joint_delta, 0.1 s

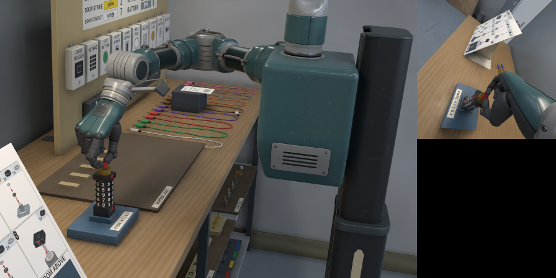R joints 87 45 -89 119 88 -52 -1, 440 16 142, 1 2 -100, 26 97 2, 2, tips 17 34 107, 18 57 109, 6 45 63, -10 43 56, -22 42 51. Torso joints 645. Base. Camera 16 1088 605, 17 -93 -32, -98 -20 6

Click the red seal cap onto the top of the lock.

R504501505502505497501498t505523484i505477482m500500500r500500500l500500500
